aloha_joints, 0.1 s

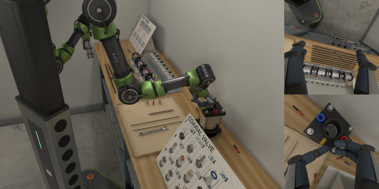R joints 45 9 98 29 -109 42, 471 -531 1050, 38 -30 -88, 2 -94 33, 13, tips 0 -15 129, 12 14 130, -12 15 131. L joints 7 -6 130 -34 -99 -135, 414 320 1136, 0 0 -100, 42 91 0, 126, tips 0 75 145, 12 -74 147, -12 -74 147. Torso joints 830. Base. Camera -518 -900 1780, 65 52 -55, 63 -78 1
[0.117, -0.097, 2.277, -0.586, -1.731, -2.354, 1.00, 0.000, 0.075, 0.145, 0.012, -0.074, 0.147, -0.012, -0.074, 0.147, 0.790, 0.157, 1.707, 0.508, -1.900, 0.728, 0.10, 0.000, -0.015, 0.129, 0.012, 0.014, 0.130, -0.012, 0.015, 0.131, 0.830, 0.000, 0.000, 0.000]

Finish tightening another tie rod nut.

[0.117, -0.097, 2.277, -0.586, -1.730, -2.354, 1.00, 0.000, 0.075, 0.145, 0.012, -0.074, 0.147, -0.012, -0.074, 0.147, 0.726, 0.106, 1.765, 0.260, -1.892, 0.311, 0.10, 0.000, -0.015, 0.129, 0.012, 0.013, 0.130, -0.012, 0.015, 0.131, 0.830, 0.000, 0.000, 0.000]
